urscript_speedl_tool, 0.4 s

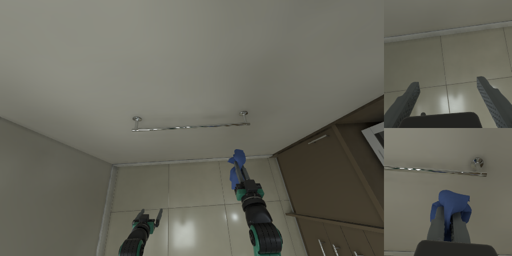R 186 580 120, -2 49 87, 100 0 2, 8. L -200 824 -62, -1 92 39, 100 0 2, 80. Base. Camera 840, 0 90 44, 100 0 0

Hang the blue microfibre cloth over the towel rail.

speedl(in_tool([0.000, 0.000, 0.000, 0.00, 0.00, 0.00]), a=5) # right
rq_move(242) # right
speedl(in_tool([0.000, 0.000, 0.000, 0.00, 0.00, 0.00]), a=5) # left
rq_move(0) # left
set_base([0.059, 0.116, 0.062])
